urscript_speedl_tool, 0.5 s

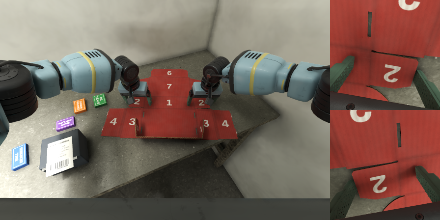R 162 525 453, -7 99 13, -100 -6 -7, 97. L -123 527 461, 7 99 14, -99 5 14, 97. Base. Head 0 52. Camera 544, 0 79 62, 100 0 0

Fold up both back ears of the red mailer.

speedl(in_tool([-0.012, 0.004, -0.016, -0.11, -0.30, 0.31]), a=5) # right
rq_move(33) # right
speedl(in_tool([-0.012, -0.005, -0.016, 0.09, -0.30, -0.30]), a=5) # left
rq_move(32) # left
set_base([0.000, 0.000, 0.000])
set_head([0.00, 0.00])
